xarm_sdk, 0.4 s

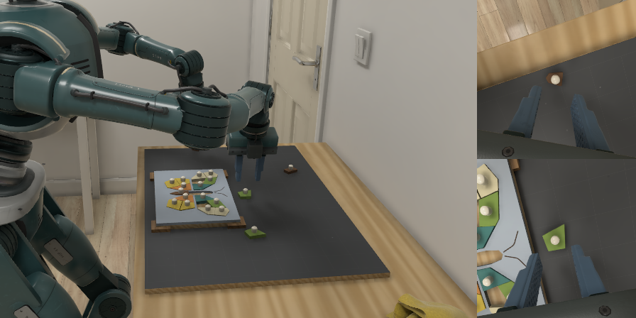R 485 7 76, -1 22 -98, 100 2 -1, 36. L 381 327 77, 9 18 -98, 86 -51 -2, 36. Base. Camera 281 -1110 571, 15 92 -37, 99 -14 4
right.set_servo_cartesian([485.0, 7.1, 75.7, -179.5, -12.8, 90.9])
right.set_gripper_position(275)
left.set_servo_cartesian([381.1, 327.2, 76.9, -179.1, -11.6, 59.4])
left.set_gripper_position(274)
base.move(0.0, 0.0, 0.0)

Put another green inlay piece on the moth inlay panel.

right.set_servo_cartesian([485.3, 6.6, 75.8, -179.4, -12.8, 91.0])
left.set_servo_cartesian([382.2, 334.0, 76.8, -179.2, -11.4, 60.6])
base.move(0.2, -0.1, 0.0)
